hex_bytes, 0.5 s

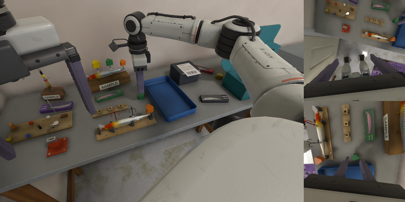R -51 390 509, 1 100 -1, -19 1 98, 43. L -179 212 162, 0 100 0, 72 0 69, 128. Base. Camera 1297, 0 68 73, 100 0 0

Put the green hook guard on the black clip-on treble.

8048398AB7FD80C82AAAA800800800800800800000800800800
